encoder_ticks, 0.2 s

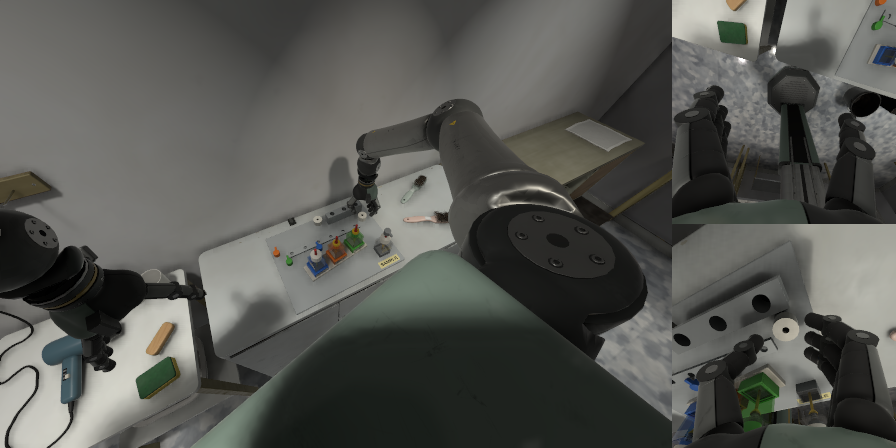R joints 81 52 -124 62 -50 14 -134, 528 -523 62, -1 1 -100, -50 -86 0, 48, tips 0 -34 145, 23 32 147, 0 32 147, -23 32 147. L joints 122 33 -107 131 -73 21 -83, 392 123 381, 0 0 -100, 0 -100 0, 126, tips 0 76 145, 23 -74 147, 0 -74 147, -23 -74 147. Torso joints 882. Base. Head -39 53. Camera 114 -49 800, 46 -38 -80, -63 -78 0
2968,2645,632,2749,1479,2204,524,48,0,-34,145,23,32,147,0,32,147,-23,32,147,3438,2428,830,3543,1215,2284,1104,126,0,76,145,23,-74,147,0,-74,147,-23,-74,147,882,0,0,2048,1605,2652

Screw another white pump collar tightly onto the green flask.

2957,2640,630,2739,1493,2206,525,47,0,-33,145,23,32,147,0,32,147,-23,31,147,3437,2428,829,3543,1215,2283,1104,126,0,76,145,23,-74,147,0,-74,147,-23,-74,147,883,0,0,2048,1605,2652
